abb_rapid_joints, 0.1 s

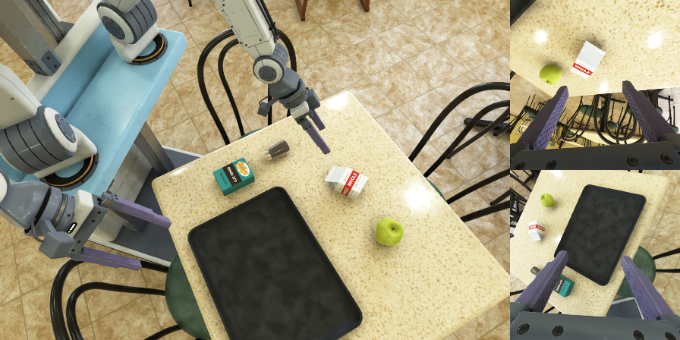R joints 45 -14 146 53 38 125, 561 -299 1058, 59 10 -80, -37 -85 -38, 80. L joints -11 36 116 18 -8 15, 801 92 899, 58 -7 -81, -29 91 -28, 80. Torso joints 692. Camera 799 -353 1569, -18 41 -89, 95 30 -6
T_ROB_R: MoveAbsJ [45.3,-14.3,145.6,52.6,38.1,124.6], vmax, fine, tool0;
T_ROB_R: g_MoveTo 80.0;
T_ROB_L: MoveAbsJ [-11.3,35.7,116.4,17.6,-7.8,15.2], vmax, fine, tool0;
T_ROB_L: g_MoveTo 80.0;
Set_torso [691.9];

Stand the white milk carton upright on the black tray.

T_ROB_L: MoveAbsJ [-12.0,42.4,114.2,10.9,-17.1,10.5], vmax, fine, tool0;
